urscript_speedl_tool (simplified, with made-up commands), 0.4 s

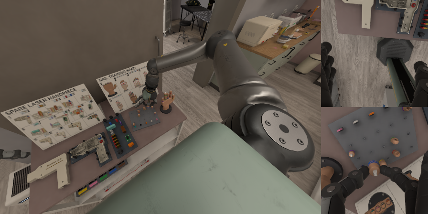R -87 607 474, -19 98 0, -98 -19 -3, 14, tips 0 -17 145, 23 84 143, 0 15 146, -23 87 141. L -491 355 37, 0 100 0, 82 0 57, 126, tips 0 76 145, 23 -74 147, 0 -74 147, -23 -74 147. Base. Head -35 53. Camera 746, 0 80 60, 100 0 0

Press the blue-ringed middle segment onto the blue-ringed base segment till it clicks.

right: speedl(in_tool([-0.044, -0.083, -0.117, -0.01, 0.33, -1.73]), a=5)
right: rq_move(254)
right: set_thumb([0.000, 0.000, 0.000])
right: set_index([0.000, 0.000, 0.000])
right: set_middle([0.000, 0.000, 0.000])
right: set_ring([0.000, 0.000, 0.000])
left: speedl(in_tool([0.001, 0.000, 0.000, 0.00, 0.00, 0.00]), a=5)
left: rq_move(0)
left: set_thumb([0.000, 0.000, 0.000])
left: set_index([0.000, 0.000, 0.000])
left: set_middle([0.000, 0.000, 0.000])
left: set_ring([0.000, 0.000, 0.000])
set_base([0.000, 0.000, 0.000])
set_head([0.00, 0.00])
